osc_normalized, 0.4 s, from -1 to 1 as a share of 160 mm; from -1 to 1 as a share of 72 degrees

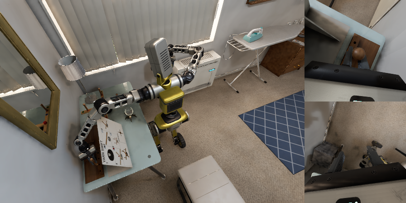R 460 -283 951, 0 0 -100, -79 -62 0, 64. L -182 708 868, -50 -7 -86, -14 99 1, 15. Base. Camera -714 399 1947, 61 -22 -76, -42 -90 -7

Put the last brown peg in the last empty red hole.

[0.000, 0.000, 0.000, 0.000, 0.000, 0.000, -0.16, 0.542, -0.025, 0.157, 0.000, 0.000, 0.000, 1.00, 0.000, 0.000, 0.000]
